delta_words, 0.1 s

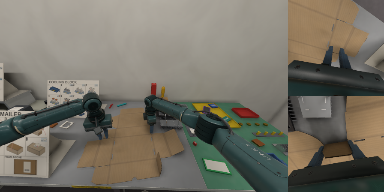R 41 509 462, 1 100 1, 17 1 -99, 69. L -204 419 317, 0 100 1, -98 0 -22, 20. Base. Camera 544, 0 50 86, 100 0 0

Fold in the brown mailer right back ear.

R right 10 down 2 near 1 ccw 2 close 4 L right 0
